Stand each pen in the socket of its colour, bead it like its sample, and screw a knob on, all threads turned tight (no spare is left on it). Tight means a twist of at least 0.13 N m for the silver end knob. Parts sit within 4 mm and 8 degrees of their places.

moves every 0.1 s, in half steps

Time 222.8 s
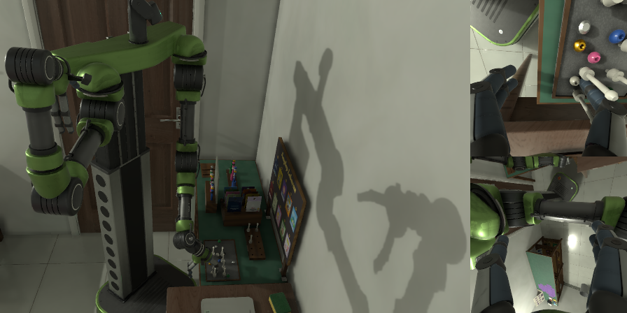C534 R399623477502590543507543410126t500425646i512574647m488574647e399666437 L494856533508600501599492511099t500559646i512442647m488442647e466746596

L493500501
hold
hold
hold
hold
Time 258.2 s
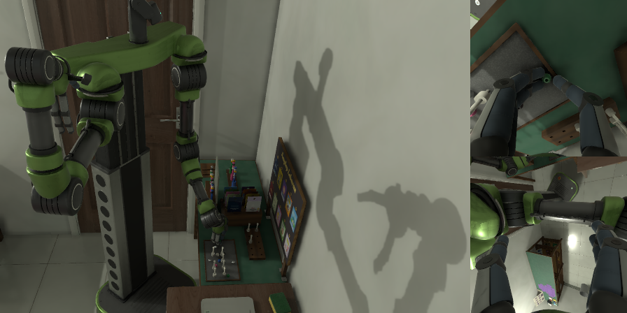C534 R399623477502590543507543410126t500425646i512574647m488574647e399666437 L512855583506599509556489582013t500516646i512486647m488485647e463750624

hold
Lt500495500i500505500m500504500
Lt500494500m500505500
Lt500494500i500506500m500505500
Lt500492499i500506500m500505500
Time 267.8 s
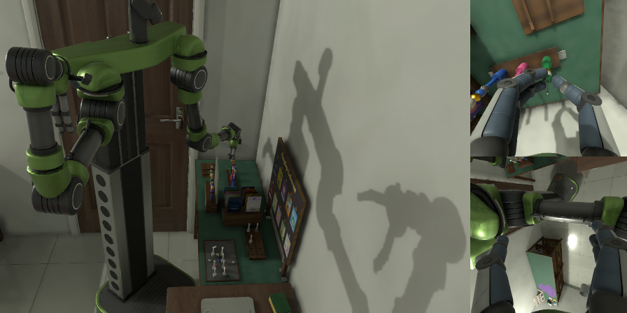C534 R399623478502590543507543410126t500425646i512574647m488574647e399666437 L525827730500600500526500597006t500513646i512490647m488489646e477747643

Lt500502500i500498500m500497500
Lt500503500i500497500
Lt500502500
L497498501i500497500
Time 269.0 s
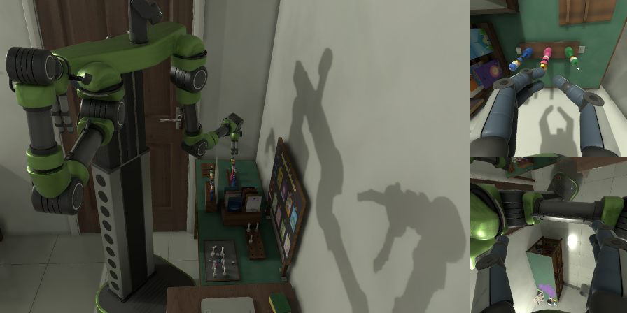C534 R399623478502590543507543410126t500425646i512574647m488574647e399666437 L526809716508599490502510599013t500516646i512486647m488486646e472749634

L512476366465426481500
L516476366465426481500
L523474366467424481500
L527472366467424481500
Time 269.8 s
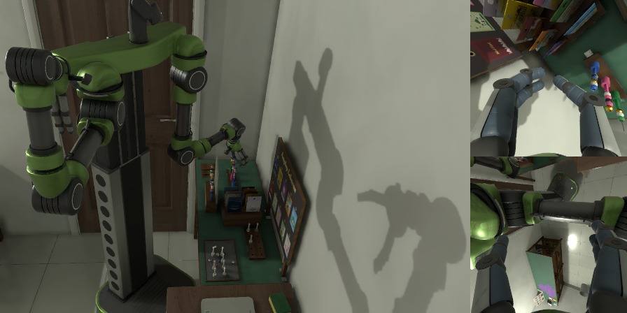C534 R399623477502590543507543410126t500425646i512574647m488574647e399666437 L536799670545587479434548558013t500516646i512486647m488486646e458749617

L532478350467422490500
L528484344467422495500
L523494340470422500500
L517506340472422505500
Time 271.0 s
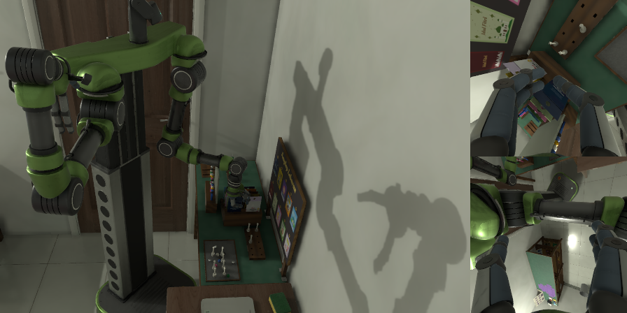C534 R399623477502590543507543410126t500425646i512574647m488574647e399666437 L536811601541588524434546441013t500516646i512486647m488486646e444747629

L440566381482418507500
L436562385475418509500
L432558390468420508500
L430554394465422511500
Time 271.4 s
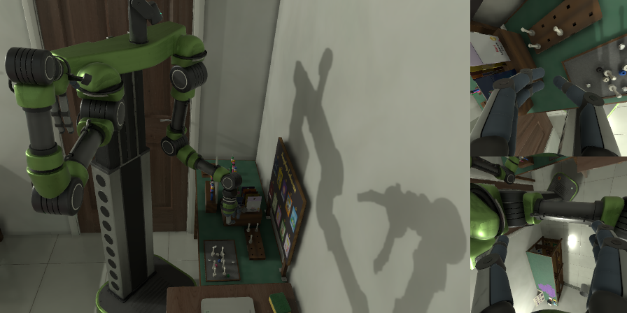C534 R399623477502590543507543410126t500425646i512574647m488574647e399666437 L526820584526593528465536413013t500516646i512486647m488486646e448748633

L431546398460426513500
L432540405456428516500
L434538411454432517500
L439542419455436518500
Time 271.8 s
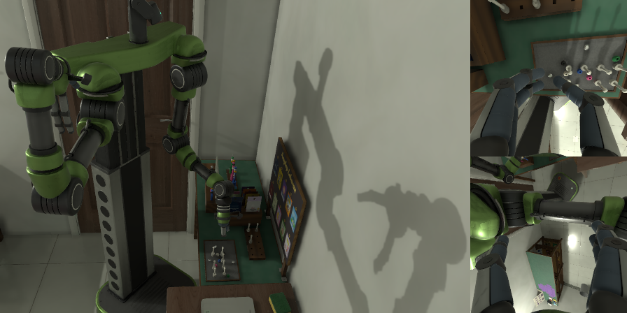C534 R399623477502590543507543410126t500425646i512574647m488574647e399666437 L515827568510599514499514401013t500516646i512486647m488486646e450748636

L454552439466452514500
L472558464477470508500
L487546484
L495528496
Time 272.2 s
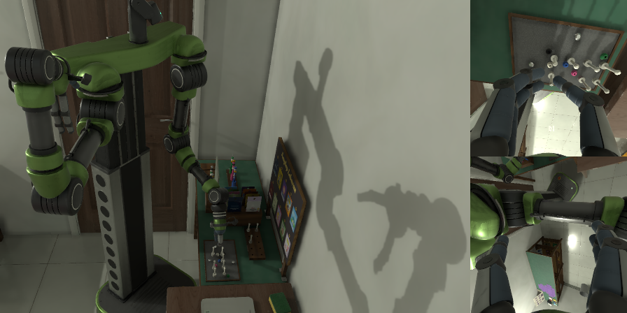C534 R399623477502590543507543410126t500425646i512574647m488574647e399666437 L510835562504600503516502401013t500516646i512486647m488486646e451748637

hold
hold
hold
hold
L500502500497502501500
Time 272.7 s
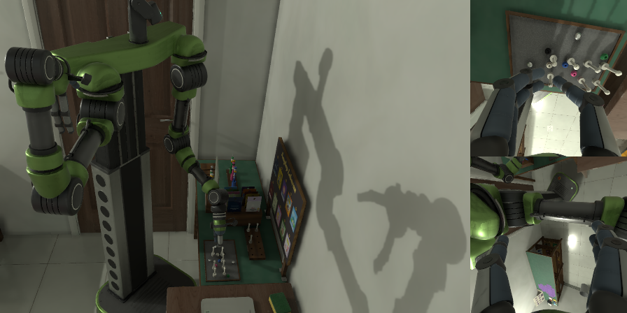C534 R399623477502590543507543410126t500425646i512574647m488574647e399666437 L510836561504600502516502401013t500516646i512486647m488486646e451748637

L501504498497504503500
L501514498497504503500
L500526500497504503500
L499540502
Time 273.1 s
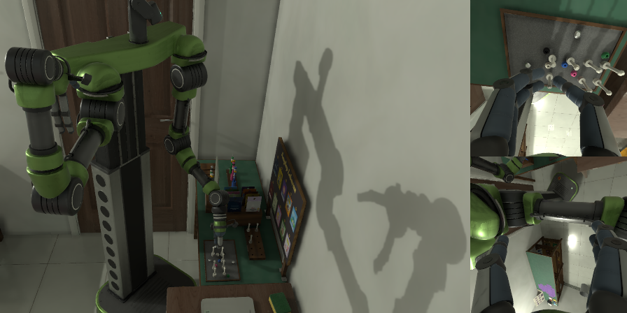C534 R399623477502590543507543410126t500425646i512574647m488574647e399666437 L510838561502600501514500401013t500516646i512486647m488486646e451748636

L500548500
L499552502
L499548502
L499534502
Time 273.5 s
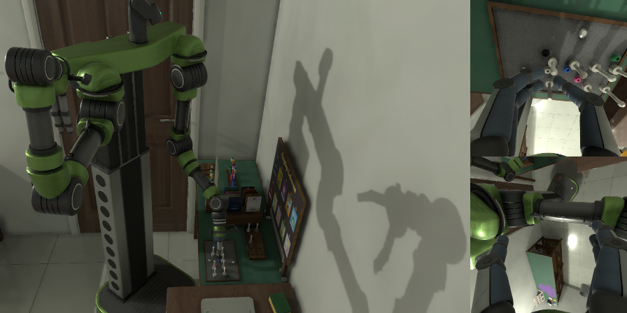C534 R399623477502590543507543410126t500425646i512574647m488574647e399666437 L510846561502600500514500401013t500516646i512486647m488486646e454748633

hold
hold
hold
hold
L498508504
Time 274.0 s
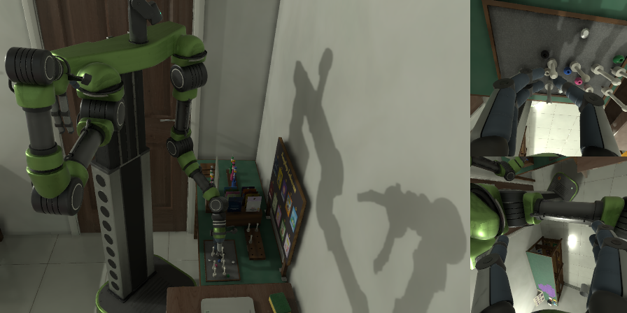C534 R399623477502590543507543410126t500425646i512574647m488574647e399666437 L510848561502600500514500401013t500516646i512486647m488486646e455749632

L498516504
L498526504
L501530503
L501534503
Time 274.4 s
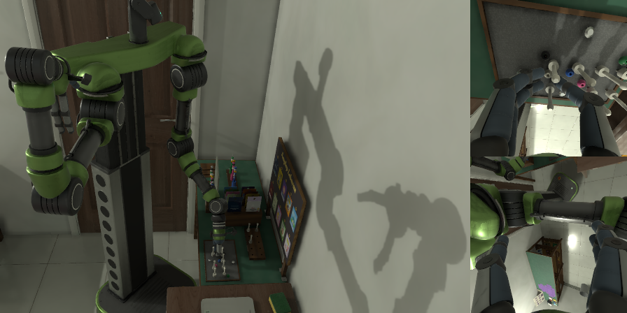C534 R399623477502590543507543410126t500425646i512574647m488574647e399666437 L510851561502600500514500401013t500516646i512486647m488486646e456749631

L501532503
L499522502
L499512502
hold
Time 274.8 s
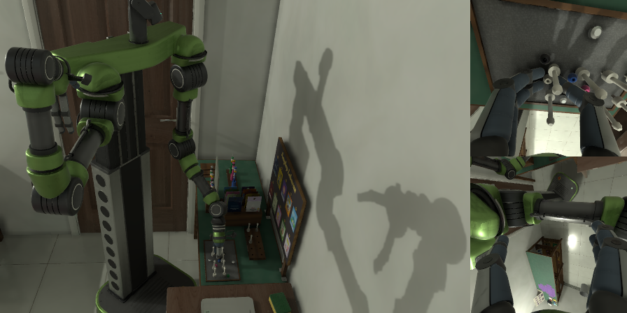C534 R399623477502590543507543410126t500425646i512574647m488574647e399666437 L510855561502600500514500401012t500516645i512486647m488486646e458749629

hold
hold
Lt500496500i500504500m500504500
Li500505500
Lt500495500i500505500m500505500
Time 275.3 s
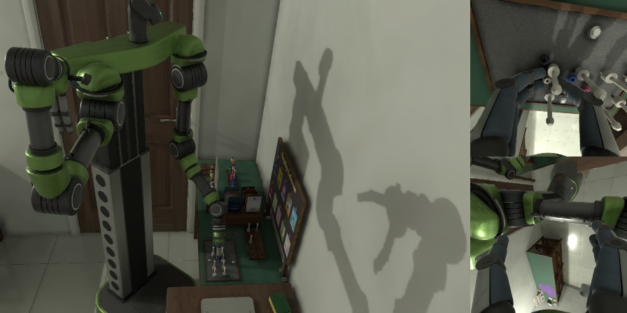C534 R399623477502590543507543410126t500425646i512574647m488574647e399666437 L510855561502600500514500401009t500514646i512488647m488487647e458749629

Lt500495500i500505500m500505500
Lt500499500i500505500m500505500
Lt500498499i500502499m500502499
L498502506i500501499
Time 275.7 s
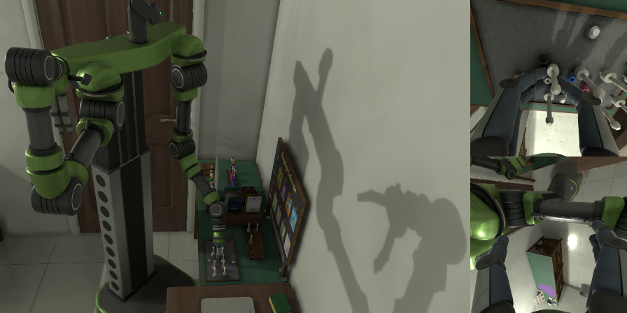C534 R399623477502590543507543410126t500425646i512574647m488574647e399666437 L510855561502600500514500401005t500513646i512491647m488490647e458749629

L498492506i500500499
L499480508t500497499
L499464506m500501500
L500452504
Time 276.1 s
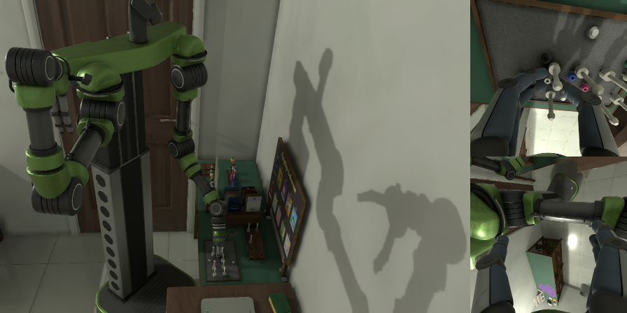C534 R399623477502590543507543410126t500425646i512574647m488574647e399666437 L510853561502600500514500401005t500513646i512490647m488490647e456749630

L498436504
L499420502
L500404504
L506392511503502499500
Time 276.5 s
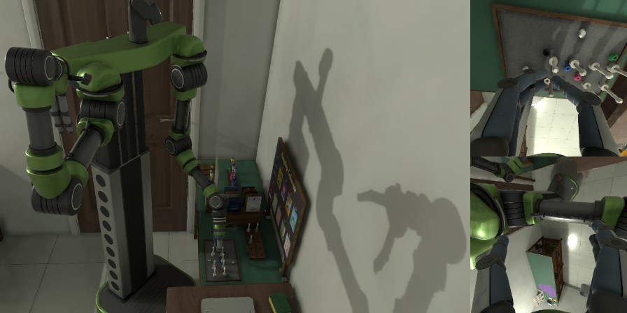C534 R399623477502590543507543410126t500425646i512574647m488574647e399666437 L510841561502600500514500401005t500512646i512490647m488489647e452748635

L523388543513510495500
L543388577524518491500
L556394609535524489500
L562400629540530487500
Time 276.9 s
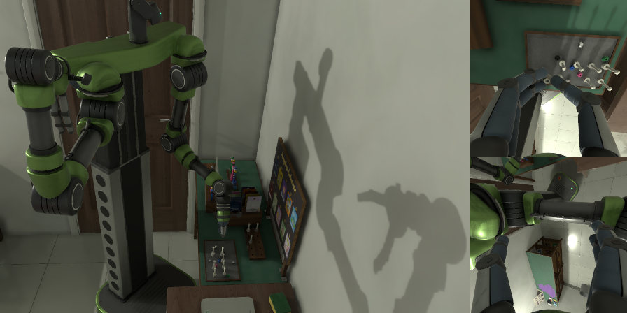C534 R399623477502590543507543410126t500425646i512574647m488574647e399666437 L515824570506599509506509401005t500512646i512490647m488489647e446747637

L559406641545534487500
L558412649545538487500
L553418656546540489500
L549424660546544494500
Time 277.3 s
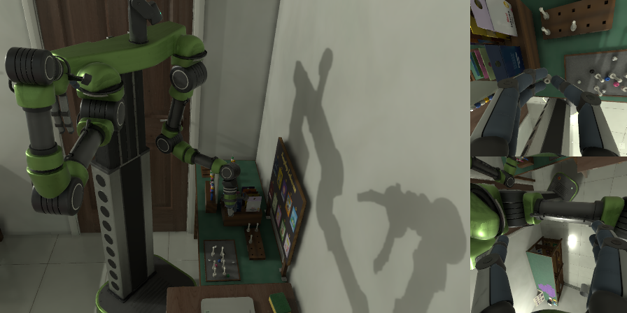C534 R399623477502590543507543410126t500425646i512574647m488574647e399666437 L525810593517594529489531406005t500512646i512490647m488489647e441746635

L545434663546548498500
L544442667544552504500
L544456671542554509500
L542468675539556515500
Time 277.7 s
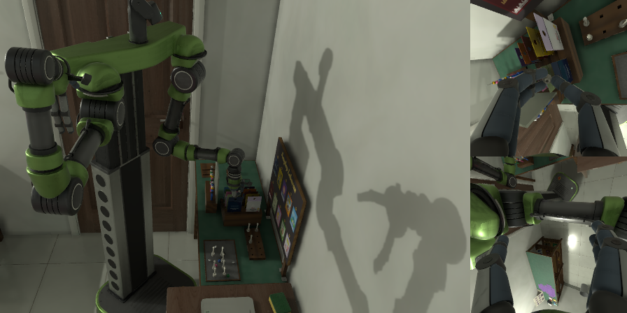C534 R399623477502590543507543410126t500425646i512574647m488574647e399666437 L532800619527585544466551421005t500512646i512490647m488489647e439746628

L539486678534556521500
L536502681528554525500
L531520681522552529500
L527532681516550533500
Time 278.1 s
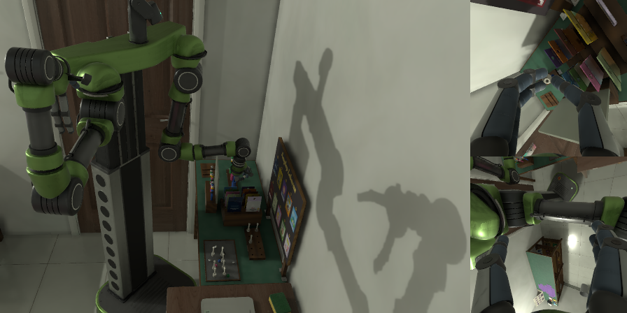C534 R399623477502590543507543410126t500425646i512574647m488574647e399666437 L538798646532581549439557445005t500512646i512490647m488489647e446748620

L518542682509546534500
L511548683504544537500
L500550683497540538500
L489550683492540538500
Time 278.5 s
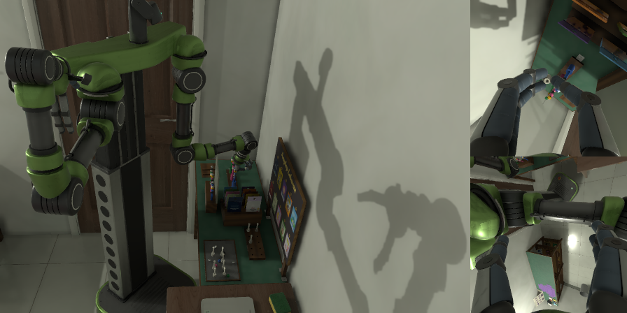C534 R399623477502590543507543410126t500425646i512574647m488574647e399666437 L541805674528585544419545464005t500512646i512490647m488489647e461750621

L478546682488538538500
L468540682481538540500
L457528682472540540500
L448516678463542541500
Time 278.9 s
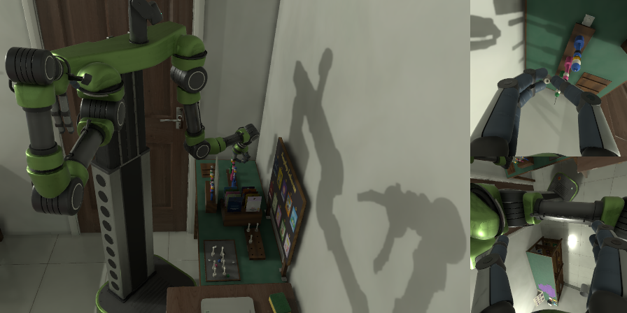C534 R399623477502590543507543410126t500425646i512574647m488574647e399666437 L536812702517593532405525479005t500512646i512490647m488489647e477748633

L443498663454542537500
L446484642449538533500
L459490611457528525500
L473502582471518516500
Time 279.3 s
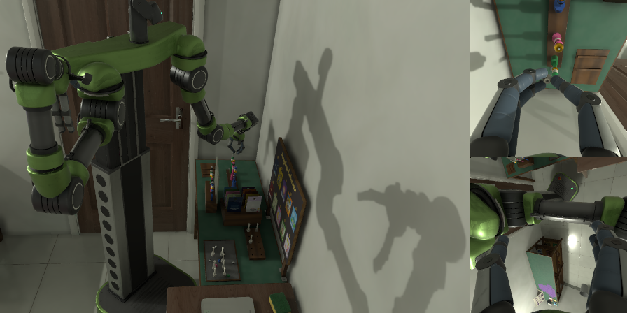C534 R399623478502590543507543410126t500425646i512574647m488574647e399666437 L529811722505600508400505494005t500512646i512490647m488489647e491739656

L486510548485510509500
hold
hold
hold
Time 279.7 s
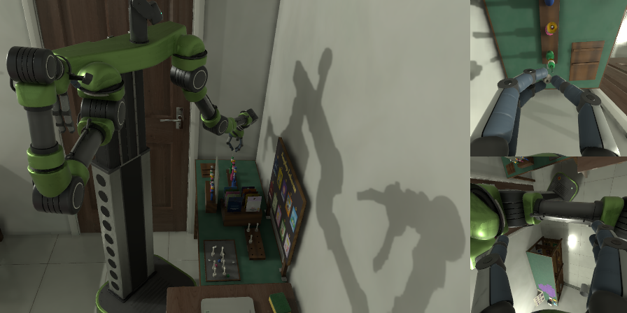C534 R400623478502590543507543410126t500425646i512574647m488574647e399666437 L526813730499600498400499500005t500512646i512490647m488489647e495734665

hold
hold
L489506500501500498500
L483512495503500497500
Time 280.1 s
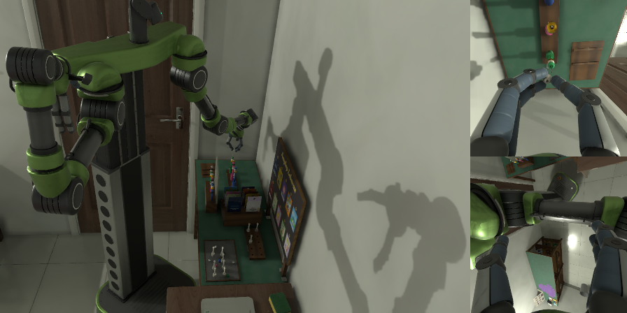C534 R399623478502590543507543410126t500425646i512574647m488574647e399666437 L526813730500600498400500500005t500512646i512490647m488489647e495734664

L483516495
L487514494
L494512499
L497514501
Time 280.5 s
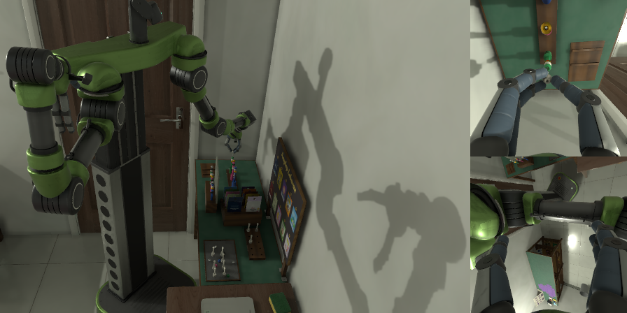C534 R400623478502590543507543410126t500425646i512574647m488574647e399666437 L524815729501600500400501500005t500512646i512490647m488489647e493736662

L499516502
L499518502
L498522499
L498528499
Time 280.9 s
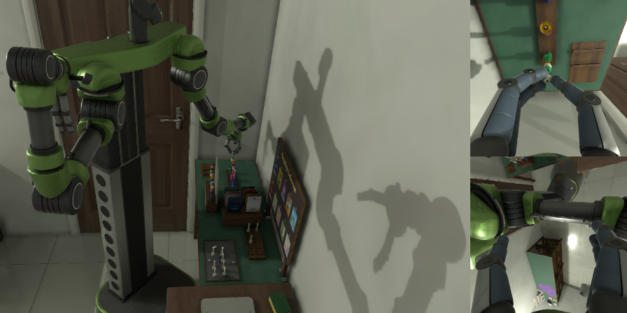C534 R400623478502590543507543410126t500425646i512574647m488574647e399666437 L524818730501600500400501500005t500512646i512490647m488489647e494735663

L498532499
L499532497
L498524499
L498514499501500498500
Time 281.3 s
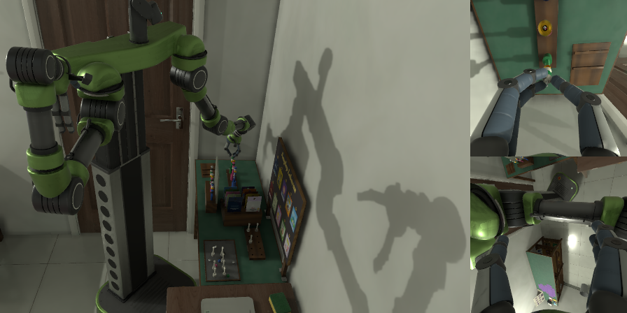C534 R400623478502590543507543410126t500425646i512574647m488574647e399666437 L524822729501600500400501500005t500512646i512490647m488489647e495734665

hold
hold
hold
hold
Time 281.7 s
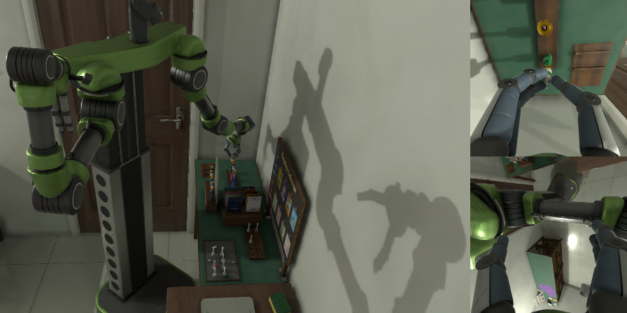C534 R399623478502590543507543410126t500425646i512574647m488574647e399666437 L524823729501600500400501500005t500512646i512490647m488489647e495734665

Lt500499500m500502499
L499500502i500501500m500501500
Lt500501500i500499500m500499500
Lt500502500i500497500m500497500
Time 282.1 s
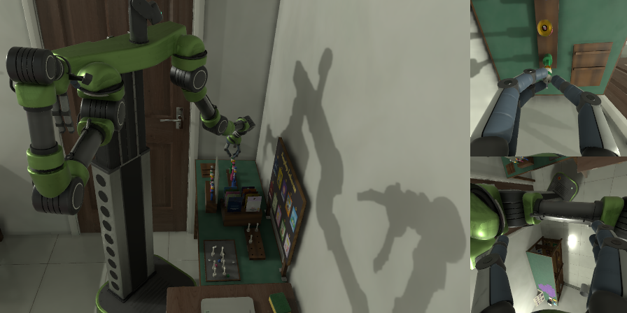C534 R400623478502590543507543410126t500425646i512574647m488574647e399666437 L524823729501600500400501500006t500513646i512490647m488489647e495734665

Lt500504500i500496500m500496500
hold
Lt500501500
hold
L497496501i500499500
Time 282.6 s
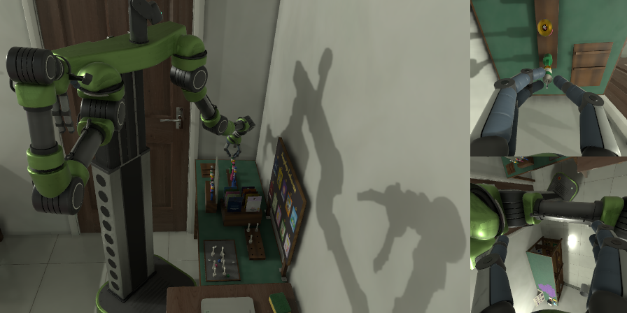C534 R400623478502590543507543410126t500425646i512574647m488574647e399666437 L524823729501600500400501500013t500516646i512486647m488485647e495734665

L497480501
L501458498
L514436482510496498500
L532424461523492492500
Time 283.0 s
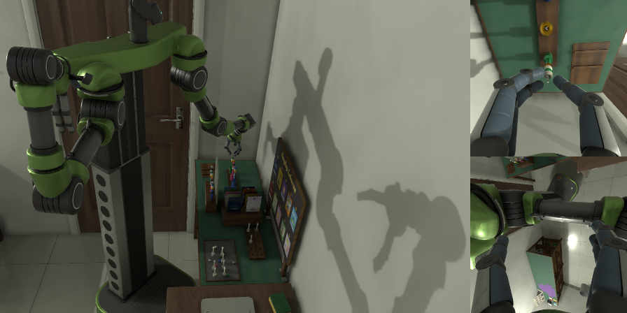C534 R400623478502590543507543410126t500425646i512574647m488574647e399666437 L525818729502600501400502500013t500516646i512485647m488485647e493736662

L558438427539484486500
L577460396551476478500
L583480368553466468500
L577486352546458459500
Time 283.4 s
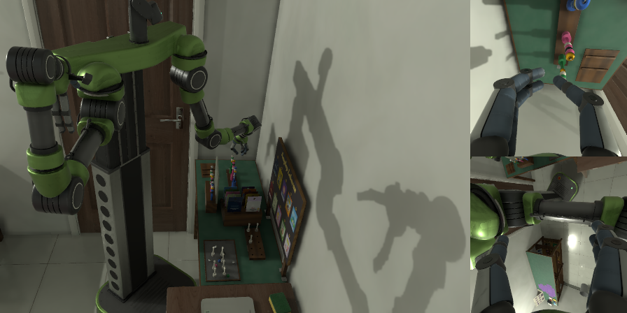C534 R400623478502590543507543410126t500425646i512574647m488574647e399666437 L536811716509596525401512490013t500516646i512485647m488485647e487744644

L561486343534450451500
L545484339522446449500
L527482335511442448500
L513480334504438450500
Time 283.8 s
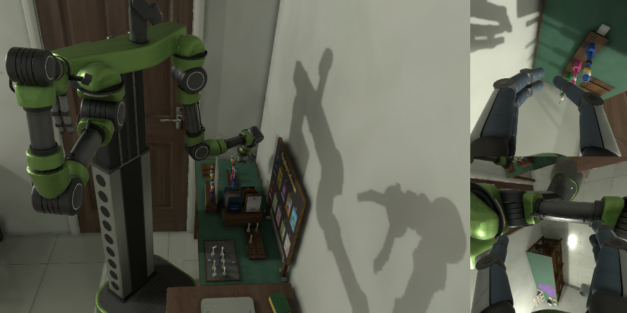C534 R399623477502590543507543410126t500425646i512574647m488574647e399666437 L545808691523586546414540469013t500516646i512485647m488485647e473749628

L498478334494434454500
L485478332488432458500
L472478333482430466500
L458480334479428473500
